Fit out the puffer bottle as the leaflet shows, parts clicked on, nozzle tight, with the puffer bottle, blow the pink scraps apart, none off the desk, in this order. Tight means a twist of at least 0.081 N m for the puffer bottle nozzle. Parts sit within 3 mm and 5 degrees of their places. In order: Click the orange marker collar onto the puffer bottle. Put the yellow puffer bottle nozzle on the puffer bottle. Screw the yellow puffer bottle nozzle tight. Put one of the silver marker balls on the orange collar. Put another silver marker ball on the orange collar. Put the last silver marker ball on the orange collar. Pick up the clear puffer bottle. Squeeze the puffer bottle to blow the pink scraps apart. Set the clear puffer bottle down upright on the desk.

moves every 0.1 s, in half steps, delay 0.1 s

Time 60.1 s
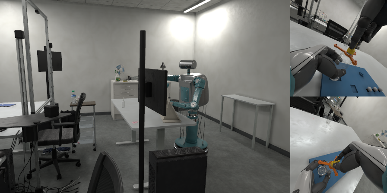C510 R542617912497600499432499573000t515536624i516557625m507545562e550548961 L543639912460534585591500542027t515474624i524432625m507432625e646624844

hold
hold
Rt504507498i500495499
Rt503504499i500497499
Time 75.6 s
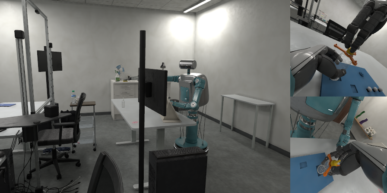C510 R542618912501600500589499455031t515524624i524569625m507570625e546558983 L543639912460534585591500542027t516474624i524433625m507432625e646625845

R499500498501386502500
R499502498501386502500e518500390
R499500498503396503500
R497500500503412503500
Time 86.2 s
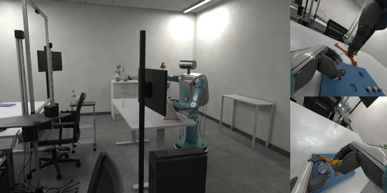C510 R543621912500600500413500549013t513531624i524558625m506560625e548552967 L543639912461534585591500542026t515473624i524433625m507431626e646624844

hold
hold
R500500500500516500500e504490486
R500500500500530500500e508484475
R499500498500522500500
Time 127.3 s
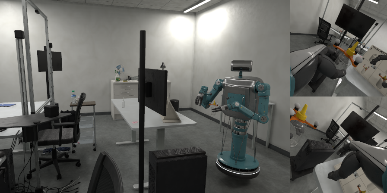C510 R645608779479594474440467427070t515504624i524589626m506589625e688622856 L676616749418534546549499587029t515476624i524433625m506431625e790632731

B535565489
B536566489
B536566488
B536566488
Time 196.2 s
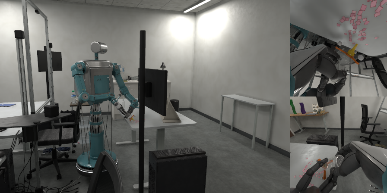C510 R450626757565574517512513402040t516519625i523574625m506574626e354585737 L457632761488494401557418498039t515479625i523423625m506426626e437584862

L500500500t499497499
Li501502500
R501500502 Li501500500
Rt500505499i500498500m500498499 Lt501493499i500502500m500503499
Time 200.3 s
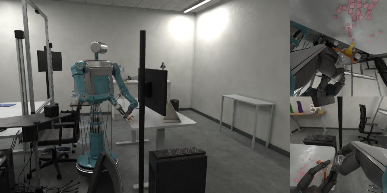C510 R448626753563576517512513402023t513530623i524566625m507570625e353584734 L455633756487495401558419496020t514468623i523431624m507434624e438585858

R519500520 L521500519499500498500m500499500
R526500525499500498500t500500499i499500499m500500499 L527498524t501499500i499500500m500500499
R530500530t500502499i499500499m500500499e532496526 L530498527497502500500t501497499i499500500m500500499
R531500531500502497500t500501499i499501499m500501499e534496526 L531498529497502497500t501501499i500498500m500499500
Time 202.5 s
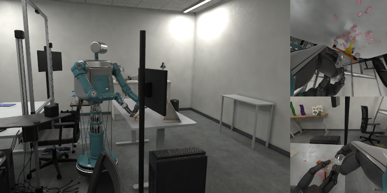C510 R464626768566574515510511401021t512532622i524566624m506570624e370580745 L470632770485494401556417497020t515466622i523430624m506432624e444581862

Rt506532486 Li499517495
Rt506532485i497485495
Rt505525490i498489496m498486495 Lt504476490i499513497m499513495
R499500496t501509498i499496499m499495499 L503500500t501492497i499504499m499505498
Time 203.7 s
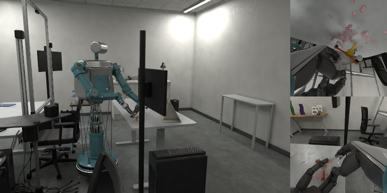C510 R466625764564575514510510401036t512524623i524573624m508577625e374577742 L472632767487491401557418500040t515478624i524422625m507425625e445581858

R506498492t503500501i499502501m498500500 L508500491498500501500t501496500i500501500
R506500495t504501501i499501501m498499500 L505500493t500495500m500501500
R505500496498500501500t503501500e509492492 L502500496
Rt501502500e509492492 L500498497t499498500i500502500m500502500
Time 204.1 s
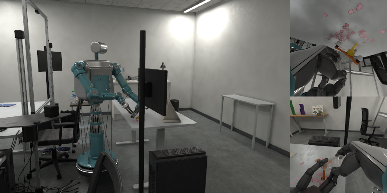C510 R467625763563576513511509401039t514523624i524575625m506578625e375576741 L474632766487490401558418501039t515477624i524422625m506424625e446581855

Rt499502500
hold
Lm500501500
R500500500
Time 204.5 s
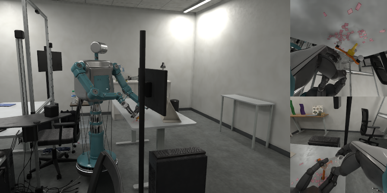C510 R467625762563576513511508401039t513523624i524575625m506578625e376576741 L474632765487490401558418501039t515477624i524422625m506425625e446581855

Rt500511497i500494499m501494499 Lt500489498i499506500m500505499
Rt501525493i499487498m500488498 Lt501475493i499513498m500512497
Rt503536485i498481495m500482494 Lt503464486i498520496m499518494
Ri498482495m499482494 Lt503467486i498519495m499517494
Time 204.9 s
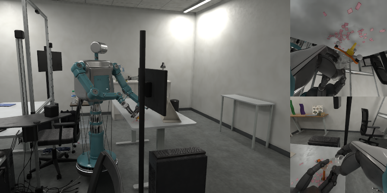C510 R467625763563576513511508401023t512533622i524568624m507573624e376576741 L474632765487490401558419501023t514467622i523428625m506430624e446581855

Rt505531486i498482494m499481493 L501502502t504470486i498520494m499519493
Rt505529487i498483495m499482494 Lt504471487
Rt506530487m499482494 Li499519495
Rt506531486 Lt504470486i499518495
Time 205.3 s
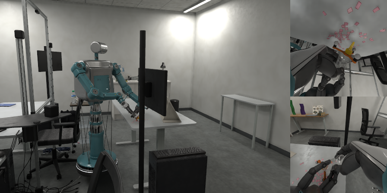C510 R467625763563576513511508401019t511534622i524564624m506570624e376576741 L474632765487490401558419501020t514466622i523431624m506431625e446581855

hold
Rt504524490i498489496m500486495 L500500503t503476490i499513497m500514495
R493500498t501508498i499496499m500495499 L495500504498500501500t501492497i500504499m500505498
R487500500t500499500i500501500m500501500 L488500505t500501500i500499500m499500500
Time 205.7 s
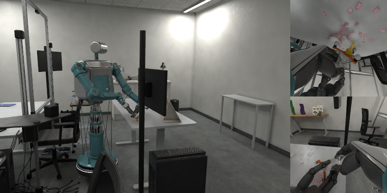C510 R467625763563576513511508401021t511532622i524565624m507571625e375576741 L473632765487490401558419501022t513467623i523430625m507431625e445581856

R480500504498498501500t500499500i500501500 L479500507498498501500t500501500m499499500
R472500507t500501499i500501500m500500499 L474500506t501500500i499500500m500499500
R469500507497498503500t500502499m500500499 L468500505498500501500t501498499i499501499m500500499
R468500508t501499499i499502500m500501499 L465500505498500504500t501499499i499499499m500499499
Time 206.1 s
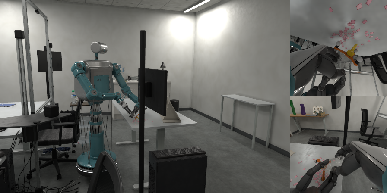C510 R462625763562577513511507401032t510526623i525570625m506576625e372578739 L468632767488489401559419502033t513473624i523425625m506426626e442583860

R468500508500498503500t503496500i499504500m500501499 L465500505498498504500
R465500508500498503500t504495501i499504500m500501500 L465500505t501497499i500501500
R469500507t505496501i499503500e487502490 L467500507498500501500i500503500e485500523
R474500506497500503500t503502500i499499500m500499500 L471500506497500503500t502500501i501501501m500501500
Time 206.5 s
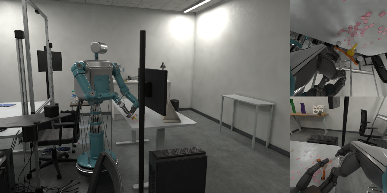C510 R454625765561578513512507401042t515520624i524575625m506579625e368579737 L461632768489488401560420503036t514475623i523423625m506424625e437584864

R481500505t501504500i500498500 L481500505
R487500503 L486500501t501499500
R493500501 L493500501i500501500
hold
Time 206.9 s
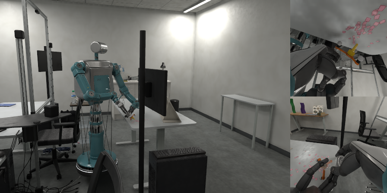C510 R451625766560579512512506401039t516523624i524574625m506578625e367580736 L458632769489486402561421504039t515477624i524422626m506424625e436584866

hold
hold
Rt500510498i499494499m500494499 Lt500489498i499506499m500505499
Rt502524493i499487498m500487497 Lt501475493i499513498m500512497
Rt504536486i498481495m499482494 Lt503464486i498519496m500518494
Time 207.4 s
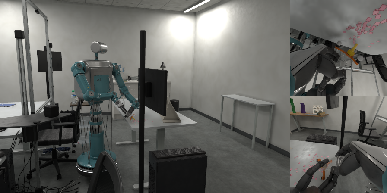C510 R451625766560579512512506401030t516528623i524570625m507575624e367580736 L458632769489486402561421504030t514471623i523425625m506427625e436584866

Ri498483495m499483494 Lt504467486i498518496m499517494
Rt504530486i498482494m499482494 Lt504469486i498519495m499518494
R500498497500500500500t505530487 Li499519495m499518494
Rt505531486i498483495m500483494 Lt504470486i499519495
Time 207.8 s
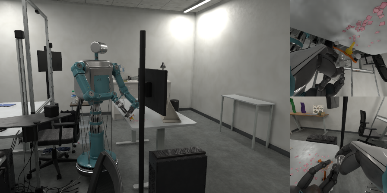C510 R451625766560579512513506401019t515533622i524565624m506570624e367580737 L458632768489486402561421504020t514466623i522430624m506432624e436584866

Ri497484495 Lt504468485
L500500503t504468484i499517495
hold
Rt504525490i498488496m499487496 L501500502t503475489i499513496m500513495
R504500499t501509498i500496499m500496499 L505500503t501492497i499504499m500505498
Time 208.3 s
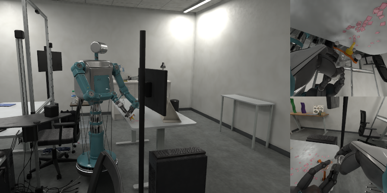C510 R452625766560579513513506401019t515533623i524564624m507570624e367580736 L458632768489487401561421504019t514466623i523431625m506432625e436584866

R511500501t500499500i500501500m500501500 L512500505t500501500i500499500m499500500
R521500503501500502500i500501500 L521500506501500502500t500501500m499499500
R525500505t500501499i499501500m500500499 L527498504t500499500i499500500m500500499
R531500506501500502500t500502499m500500499 L531498503t500498499i499501499m500500499
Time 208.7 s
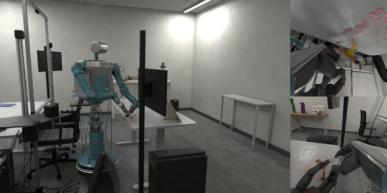C510 R455625766560579513513506401030t515527624i524568625m507574625e369579738 L461632770489487401562421504031t514472624i523426625m506428625e438583865

R534500506501502502500t500498499i500502499m500502499 L532498505t501502499i500499499m500499499
R535500508t500495500i500504500m500502500 L534498506501500502500t501506500i500498500m500499500
R535502508501500502500t500495500i499504500m500502500 L535500508t501506500i501498500m500499500
R532502507t500496501i499503501 L532500505t501502501i501499501
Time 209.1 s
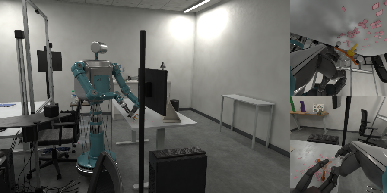C510 R462625768559580513512507401039t515522623i524573625m507578625e374577743 L468632771489488401562422503040t514478624i523422625m506424625e442582862

R526500507t500502500i499500500m500499500 L527500504503500500500t501497500i500501500m500501500
R519498505t500504500i500498500 L521500503i500502500
R513498503 L514500504t500496500
R507500502 L507500502m500502500
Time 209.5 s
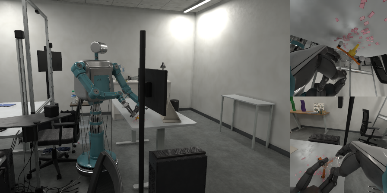C510 R467625769559580513512508401040t515522624i524575625m507578625e377575746 L473632772489489401562422502040t515478624i524422625m506424625e445581860

Rm500499500
hold
hold
R499500498501502502500t501511498i499493499m500494499 Lt501489497i499506499m500506498
Rt502524493i499487497m499488497 Lt502475492i499513498m500512496
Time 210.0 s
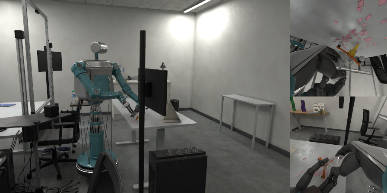C510 R467625769559580513512508401039t515522624i524574625m507577625e378575746 L473632772489489401562422502038t515477624i524422625m506425625e445581860

R500500500500500500500t504536486i498480495m499482494 Lt504463485i498519496m499518494
Rt504534486i498482495m499484494 Li499518496m499517494
Rt505531487i498481495m499482494 Lt504470487i499519495m500517494
Rt506531487i498481494m499482494 Li499519495m500518494
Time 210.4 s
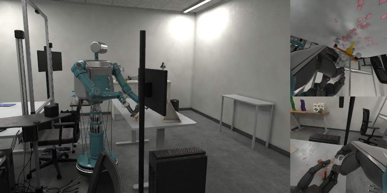C510 R467625769559580514512508401022t514532622i524567624m506571624e378575746 L473632771489489401562422502021t515466622i523429624m506431624e445581860

Rt506532486m500482493 Lt504470486
Rt506533485i497482494m500481493 Lt504468485
hold
R499498496500500500500t505525490i497486496m499485495 L501500502t503475490i498512497m499513495
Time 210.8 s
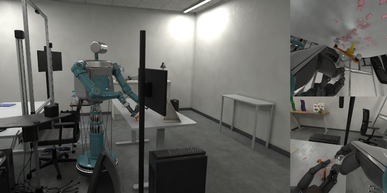C510 R467625769559580513512508401020t514533622i525565624m507570625e378575746 L473632772489489401562422502020t515467623i524431624m507433624e445581860

R495498491500492500500t502509497i499496498m499495498e495498475 L496500498500492500500t501491497i499504499m500505498
R493500485500484500500t500499500i500501500m500501500e489500458 L491502495500484500500t500501500i500499500m500499500
R491502479500474500500i500501500e480500444 L485502489499476498500t500501500
R490502475502468499500t500501499i500500499m500500499e475498435 L482502484499468498500t501499500i501500500m500500499
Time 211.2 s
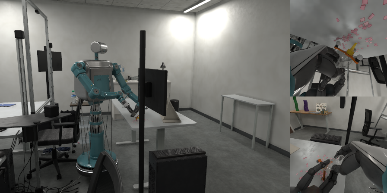C510 R466625767558580518519508402028t514528623i525568625m506573626e375575739 L472632771497489401562422506029t514472624i524427625m507429625e440583864

R491502474502466499500t500502499i500500499m500500499 L482500481499464498500t501498499i500500499m500500499
R491504474500466500500t500498500i499502500m500502499 L482500481500464500500t501499499i500499500m500499500
R492502475500464500500t501496500i498503500 L483500483500466500500m500499499
R494504474500464500500t501495500i498503500m500501499 L485502481500466500500t501497498
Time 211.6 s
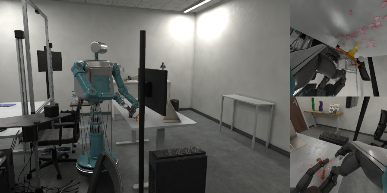C510 R464626762552579531542508410037t514524624i525572625m506578625e370573726 L469632767521489403558421521035t515475624i524424625m507426625e429586868

R497504474500464500500t501496501 L486502483500466500500i499502499m500502499
R498504476502466499500t501503500i499499500m500499500 L486502483500464500500t500501501i499500500m500499501
R501502479502466499500e498468453 L489502483499464498500t500500501i499502500m500500501
R502502480500468500500 L492500484499466498500
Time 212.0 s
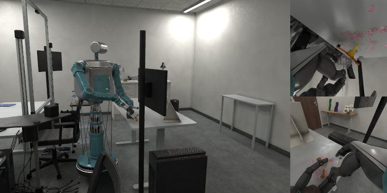C510 R463626758543579544564508424041t515521624i524575625m506578625e368568716 L467633764545489411550421535039t515477624i524422625m507424625e419588868

R503500485500472500500i500498500m500498500 L494500487500472500500i500502500
R503500487500480500500 L495500491500480500500
R502500493500490500500t500502500 L496500495500490500500
L499500498
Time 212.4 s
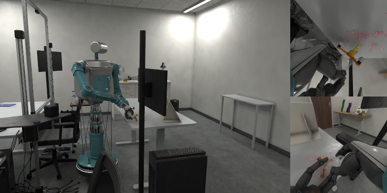C510 R464626755535579550577507436039t515522624i524574625m506577625e368564711 L467633762560488421543421544039t515477624i524423625m507424625e413589866

Rm500499500
hold
hold
Rt500511498i499494499m500495499 Lt501489498i500506500m499506499
Rt502525493i499487498m500488497 Lt503475493i499513498m499513496
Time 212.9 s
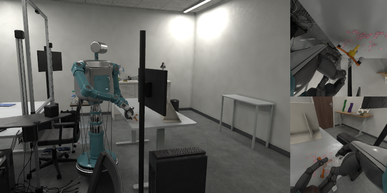C510 R464626755534579551577507436037t515524624i524573625m506577625e368564711 L467633762560489421543421544037t515476624i524423625m507425625e413589866

Rt504536486i498480495m499482494 Lt504464485i498520495m499519493
Rt504533486i498481495m499483494 Lt504467485i498519495
R500500497500500500500t504531486i498480494m499481493 Lt504470487i498519495m499518494
Rt505530487 Lt503472488
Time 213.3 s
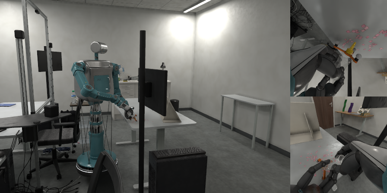C510 R464626756534579551577507437021t514533622i524567624m506571624e368564711 L467633761560489421543421544020t515465622i523430624m506431624e413589865

Rt505531486i497481494m499481493 Lt503472487
Rt506532486i497483494 Lt504471486
hold
R499500496t505525490i498487496m500486495 Lt503477490i499513497m500513495
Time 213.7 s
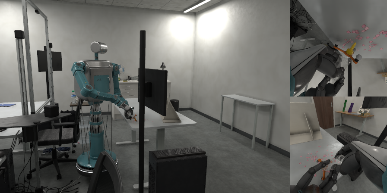C510 R464626755534579551577507437020t514533622i524565624m506570624e368564711 L467633761560489421543421544020t515466622i523430624m505432624e412589865

R493500495500504503500t501509498i499496499m500495499 L494498499498502501500t501492497i500504499m500504498e511498507
R486498493500508503500t500499500i499500500m500500499 L489498499498506501500t500501500i500499500m500499500
R476498493500512503500t500499500i500501500m500501500 L482498497498510501500
R471500496498514501500t500501499m500500499 L478498495498514501500t501500500i499500500m499500500
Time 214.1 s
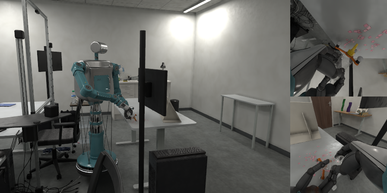C510 R461626754536579549574508433030t514527624i524569625m506574625e366565711 L464633761557489419545422542030t514471623i523426625m506428625e414589867

R466500494500516503500t500502498i500500499m500500499 L474498490498518501500t501498499i500500499m500500499
R464500494498518504500t500501499i499501499m500501499 L472496492497518503500t501499499i500500499m500500499
R462500495498518504500t500502499 L472496492498518504500
R462500495498518504500m500499499 L470498491498520504500t502497499
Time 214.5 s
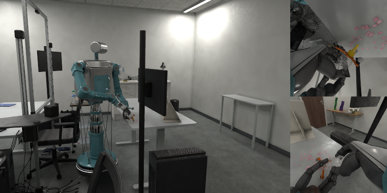C510 R454626753540581544565509424036t514524623i524573625m506577625e360568710 L458633759547489412552423537035t513474623i523423624m506424625e417588868

R468500495500516503500t499504499 L475498492500518503500t502496499
R473500496500514503500t501500500i499500500m500499500e487506500 L479498494500516503500t502500501i500500501m501501501
R480500498498512501500t501500501 L485498494498512501500
R486500499498508501500 L489500496498508501500t501500501
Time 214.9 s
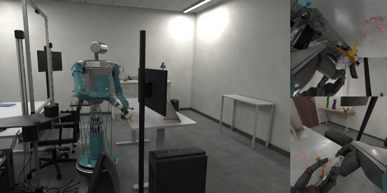C510 R448626752543582538556509418038t515523624i524574625m506578625e357570711 L453632758537489408557424531038t515475624i524422625m506423626e419588868

R493500501 Lt500499500m500502499
hold
hold
hold
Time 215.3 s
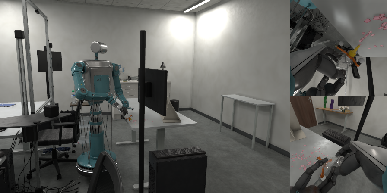C510 R447626752543582538555509417038t515523624i524574625m506578625e356570711 L452633757535489407558424531038t515476624i524422625m507423625e419588868

Rt500511498i500495500m500495500 L499498498t501489497i500506499m500506499
Rt501525492i499488498m500488497 Lt502476492i499513498m499513497
Rt503536485i498481495m500482494 Lt504464485i498520496m499519494
Rt503532486i498482495m500482494 Li498519496m499518494
Rt504530487i498482495m500481494 Lt503471487i499519495m499519493
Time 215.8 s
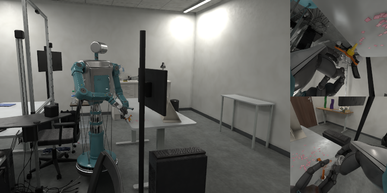C510 R447626752543582538555510417021t514534622i524568624m506572624e356570711 L452632757535489407558424531021t515464621i523428625m506429624e419588868

Ri498483495m499482494 L500502503i499519495
Rt505531486i498482495m499482494 Lt503471487
Ri497484495 Lt504470486m500518493
Rt505532485
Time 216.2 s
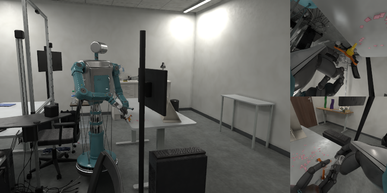C510 R447626752543582538555509417019t513534622i525565624m506570625e356570711 L452632757535489407558424531020t514465622i523430624m506430624e419588868

Rt504525490i498488496m499486495 Lt503477490i499513497m500514495
R504500499500498500500t502509498i500496499m500495499 L504500505500498500500t501492497i499504499m499505498
R508500501498496501500t501500500i501500500m500501500 L508500506500496500500t500501500i500499500m499500500
R515498503500492503500t500500499i500501500 L514500507498492501500t500501500i500499500m499499500
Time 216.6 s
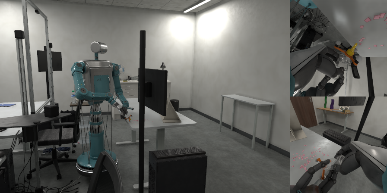C510 R448626752543582538556509417023t514531623i525566625m506572625e357570711 L453632758536489407558424531024t514467623i524428625m506429625e419588868

R521498506500488503500t499501499i500500499m500500499 L516498507498488501500t500500499m499499500
R526500510498486501500t499502499i499500499m500500499 L522498508498486501500t501498499i500501499m500500499
R529500510498484501500t500498499i499502500m500502499 L525500511498484501500t501499499i499500499m500500499
R532500510498484501500t501495500i498503500m500502499 L525500511498484501500t501498499
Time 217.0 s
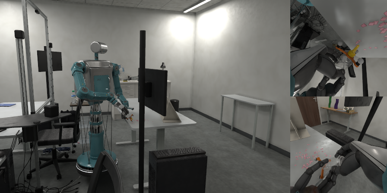C510 R453625753539583541562509422033t514526623i525571625m506577625e361568711 L457632759544489411555425537033t513472623i524424625m506424625e417588868

R530500511498484501500t501495501i498503501 L525500511498484501500
R526498510500486500500t501496501i498502501 L523500509498486501500t502503501i500500501m501500500
R522498508501488502500t501502500i499500500e526484500 L519500508498488501500t501501501i500501501m500501500
R518500506498492501500i500498500e523486499 L512500505500490500500
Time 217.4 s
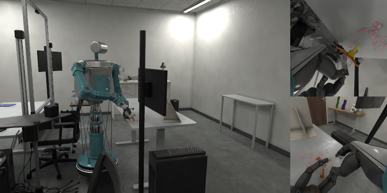C510 R458625755533583544570509430042t515520624i523575626m506578625e367565711 L462632762553488416552426543038t515475623i523422625m507423625e415588869

R514500504498494501500 L508498504500494500500m500501500
L504500502
R501500502m500499500
hold
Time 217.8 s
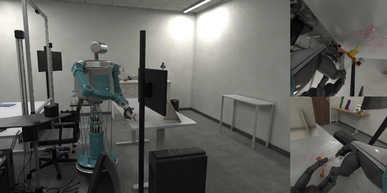C510 R461625756531584545573510432040t515522624i524574626m506578625e369564712 L464632763556488418550426545039t515476624i523422626m506423625e415589869

L500498500500498500500t499498500
hold
hold
hold
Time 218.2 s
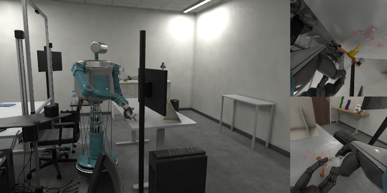C510 R461625756531584545573510432039t515522624i524574626m506578625e369564712 L464632763557489419550426545038t514476624i523422626m507423625e415589869

Rt501511498i499493498m500495499 L502500499t500488497i500506499m500505499
Rt502524494i499486497m500488498 Lt502475492i499513498m499512498
Rt504536487i498480495m500482495 Lt504464485i499519496m499518495
Rt504532487i498481495m500483495 Li498518496m499517495
